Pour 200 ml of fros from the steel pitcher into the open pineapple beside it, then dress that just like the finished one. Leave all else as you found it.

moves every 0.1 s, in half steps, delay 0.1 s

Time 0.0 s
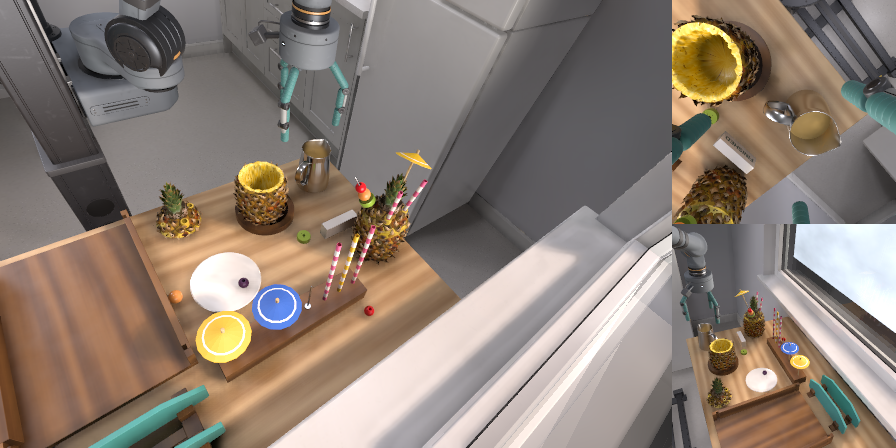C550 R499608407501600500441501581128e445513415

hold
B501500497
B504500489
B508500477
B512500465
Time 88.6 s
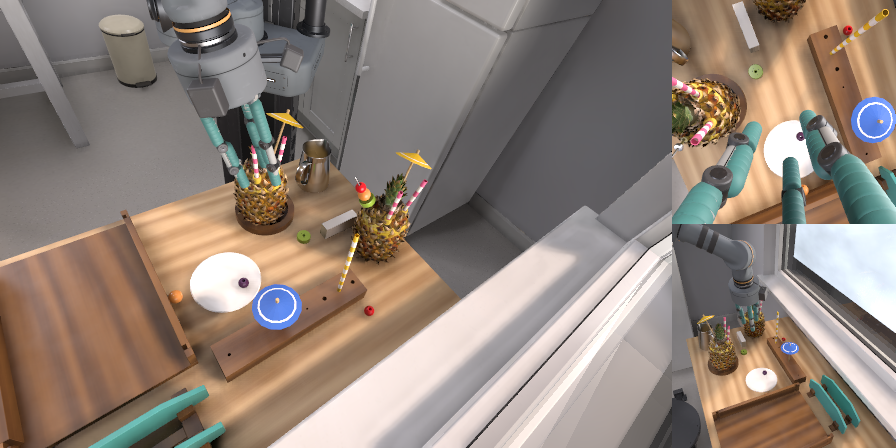C550 R490597352524597498583478449043e453507405

R550564518495494512500
R535582531497494512500e539518491
R523594540497494514500e539522491
R518598543497494514500
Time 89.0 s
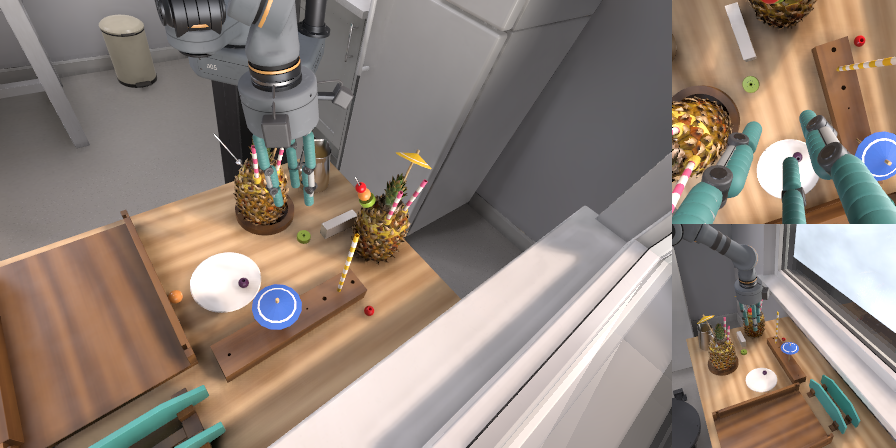C550 R500612357514599497587486453043e463511402

R520600545497492514500
R522598544497492512500
R519586539497494512500
R513570531499496510500
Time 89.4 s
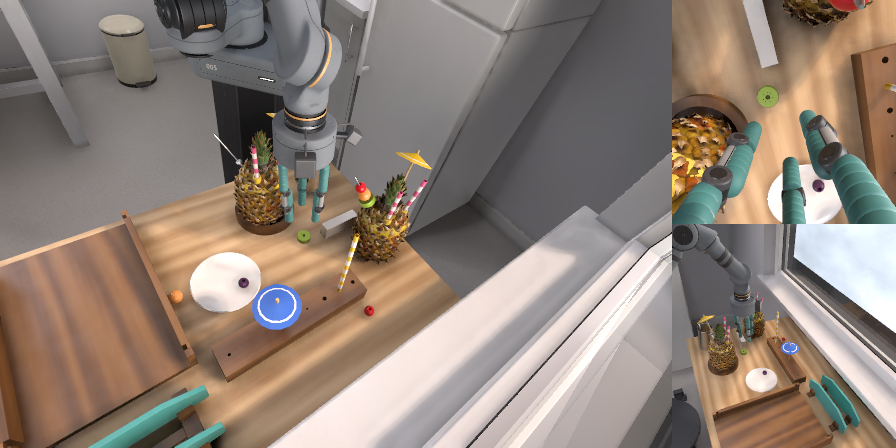C550 R504631365505600496590494457043e473516400

R508548521498496506500
R505530514
R503512508
R500504504500500502500
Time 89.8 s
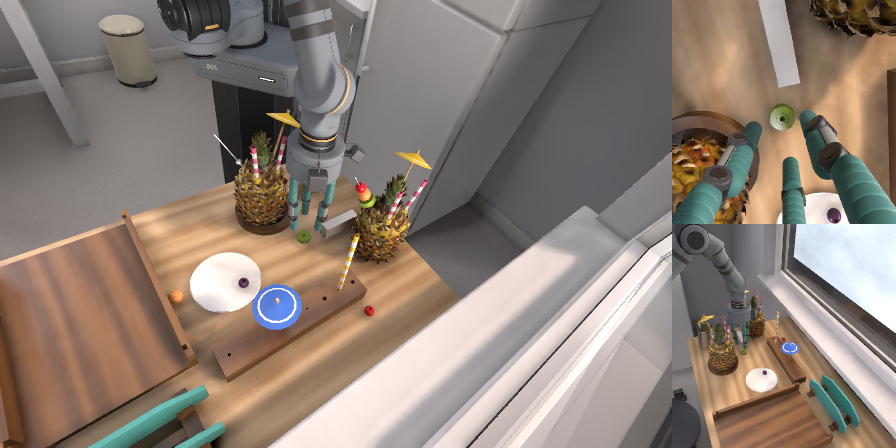C550 R506643370500600495591498460043e482522398

R500500500
R500500498500500500500
hold
hold
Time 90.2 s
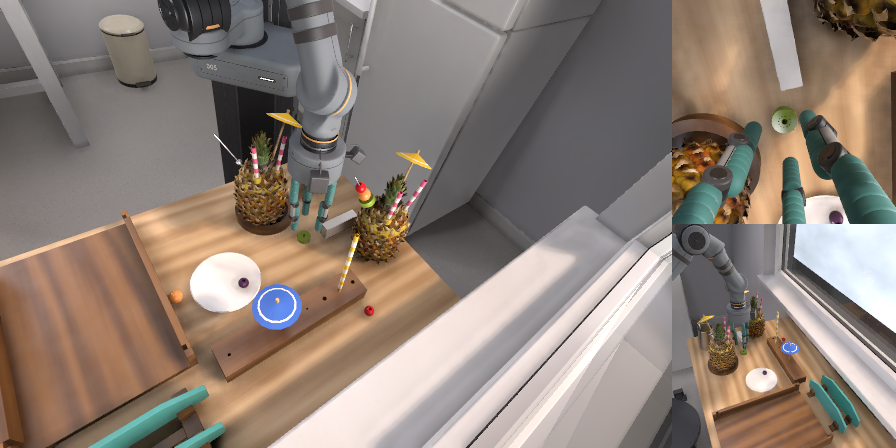C550 R506643370499600495592499460043e482522398

R500506500
R502514500
R502524498
R500532496
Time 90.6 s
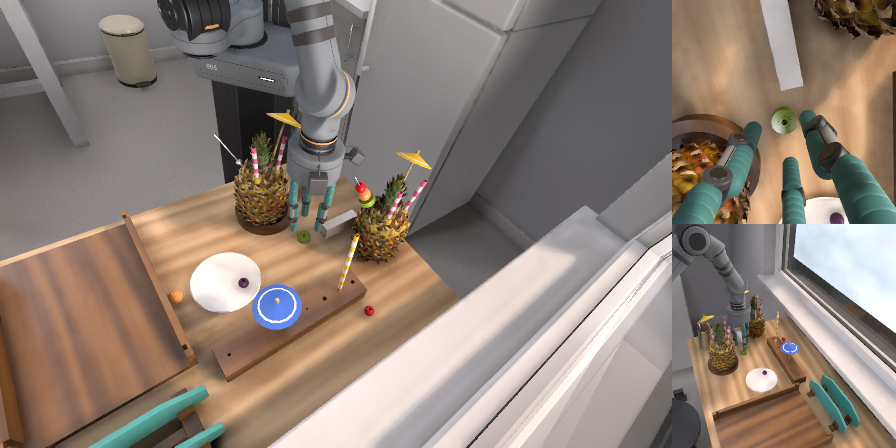C550 R507645370499600495591499460043e484524397

R500536496
R500536498
R500530498
R500522498
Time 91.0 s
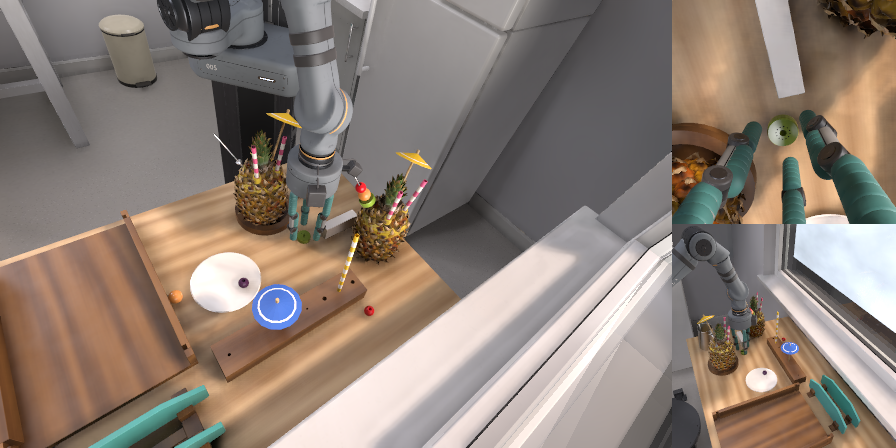C550 R506653370499600495591499460043e486529394

R500512500
R498508500
hold
hold
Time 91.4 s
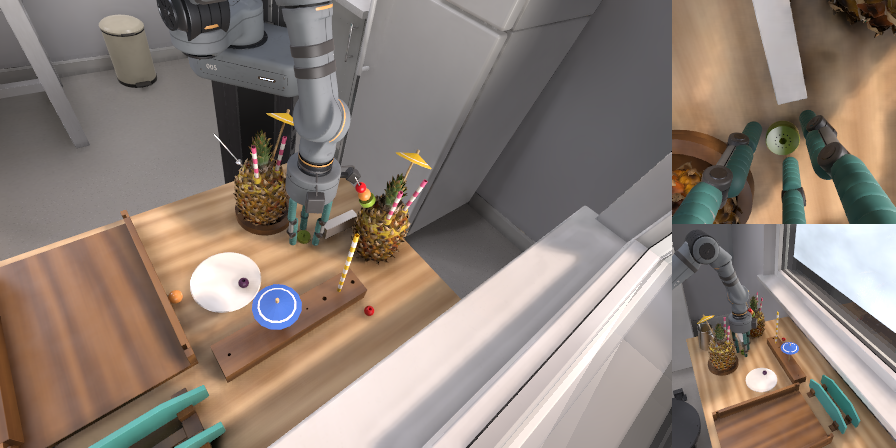C550 R506656369499600495592499460043e487530393

hold
R500500500500500500487
hold
hold
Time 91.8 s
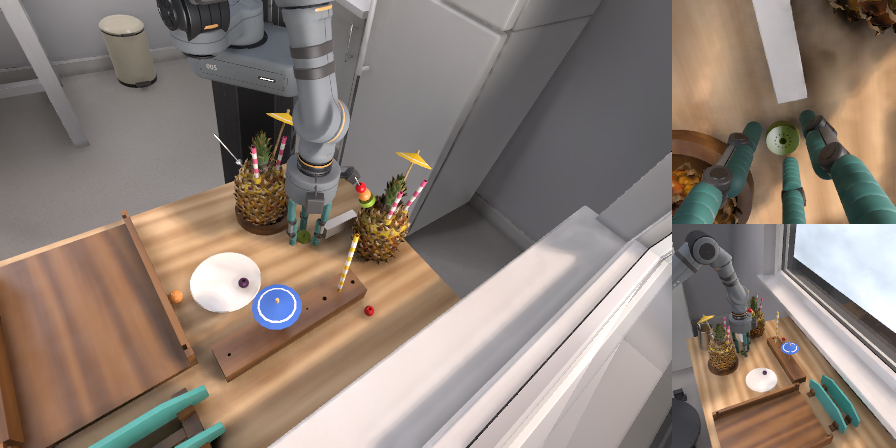C550 R506656369499600495592499460039e487530393

hold
hold
hold
R500496500
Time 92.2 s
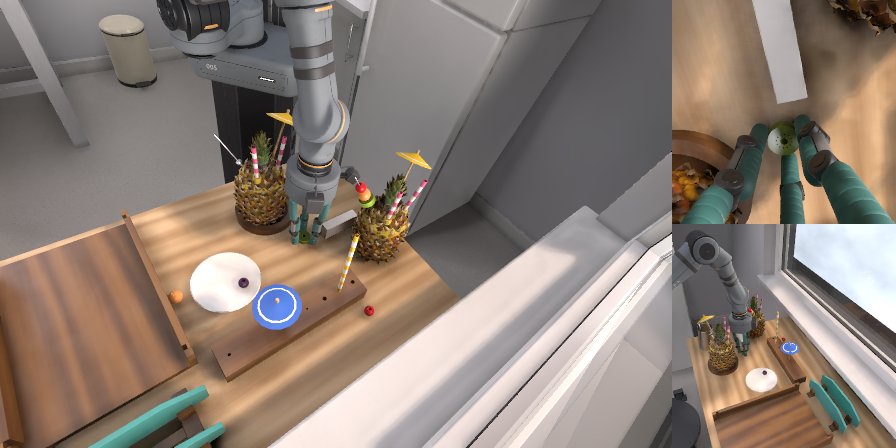C550 R506656369499600495592499460030e487530393

R500490502
R500482502
R500474502
R500472502
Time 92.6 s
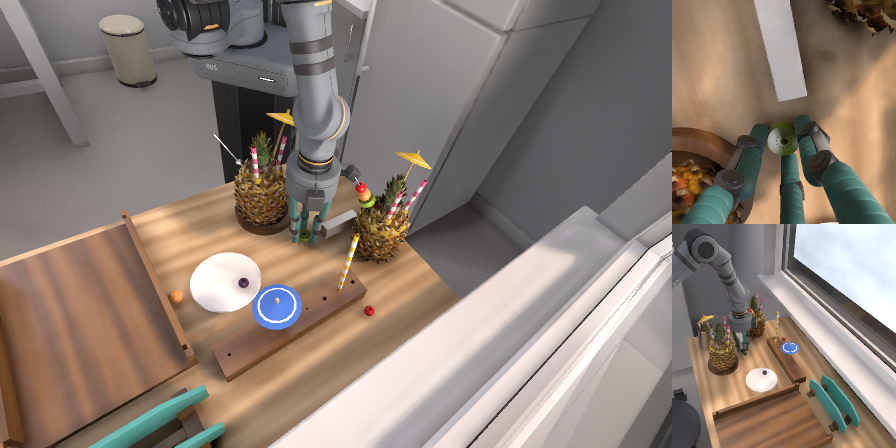C550 R506653370499600495592499460030e486528395

R500478500
R502486500
hold
hold
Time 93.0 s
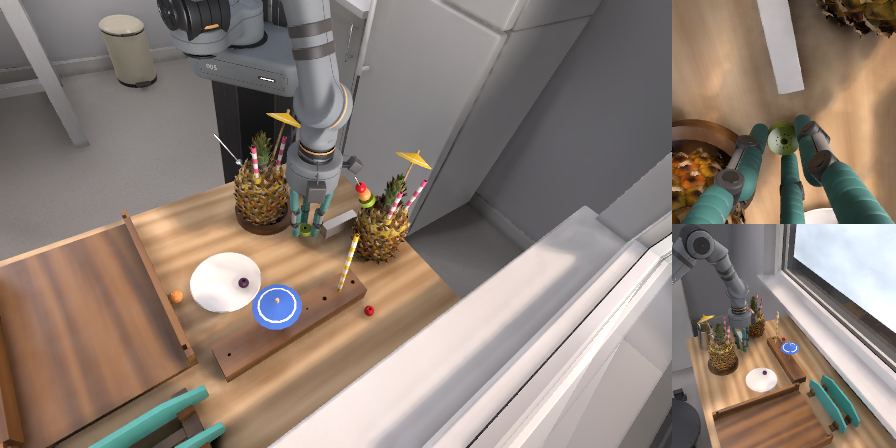C550 R506649370499600495592499460030e484525396

hold
R498490496500496498500
R495476490500490496500
R490452479499480492500
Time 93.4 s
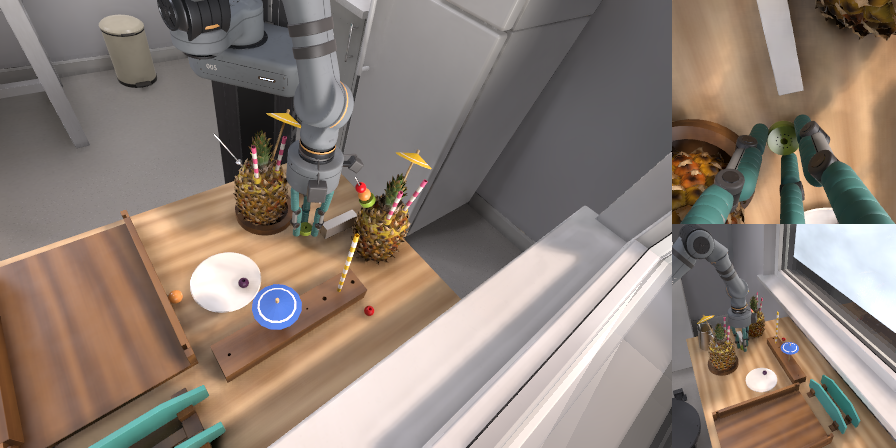C550 R506647369500600495592498462030e482524396

R488430471499472490500
R485414463499466488500
R485404461497460488500
R482400457497458486500
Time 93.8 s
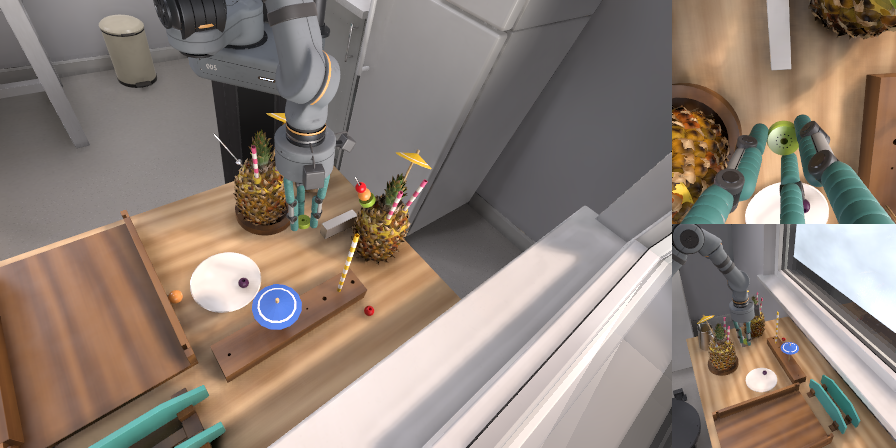C550 R503631362509599494598490483030e469515400

R484400457497458486500
R482400457495458486500
R477402460493458487500
R462418471491458485500
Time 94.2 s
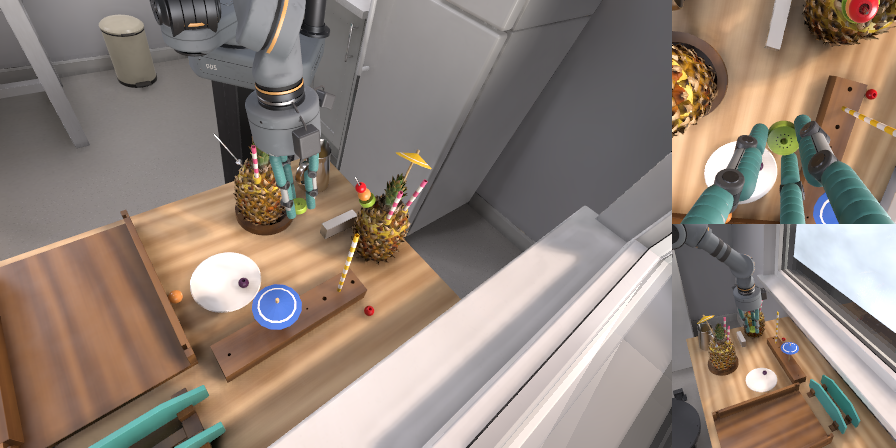C550 R500612355519598495598481511030e460511403

R446440482491460485500
R426466498489462487500
R408484510487460487500
R397494518487460485500
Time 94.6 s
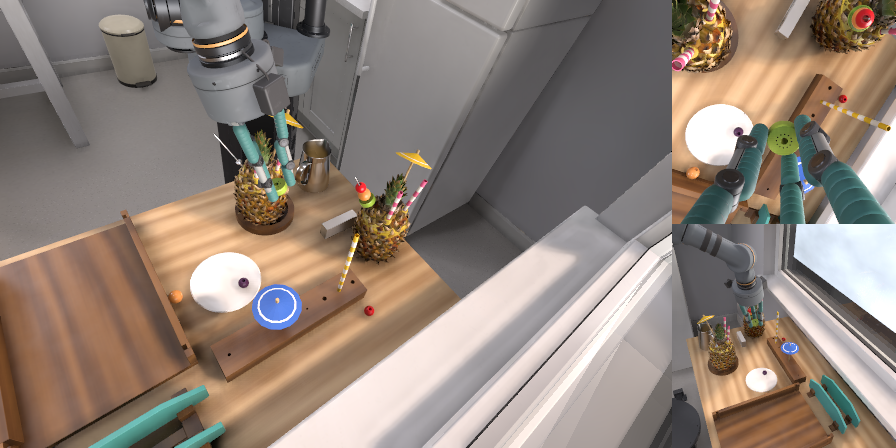C550 R486598351532595495585473545030e442507408

R392498523485460485500
R400500530485460485500
R417498541485462487500
R441498559483464487500
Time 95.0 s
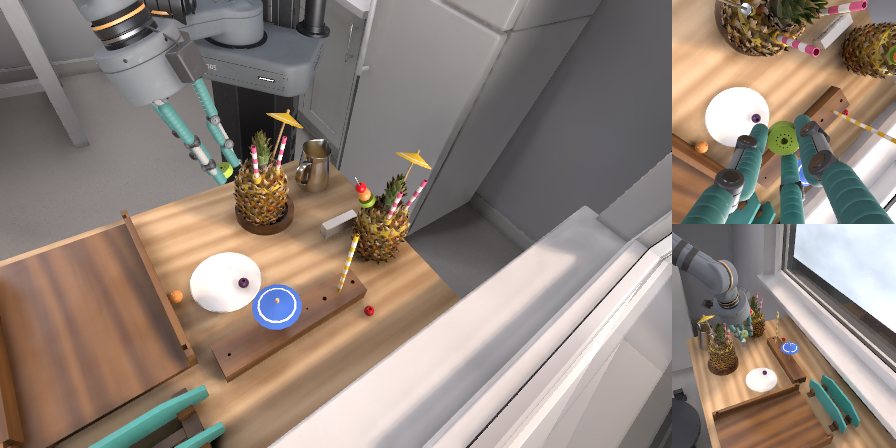C550 R466597356543590495568471567030e429507413

R460500576481464488500
R479500584481466488500
R493498581485470489500
R499500560489478493500
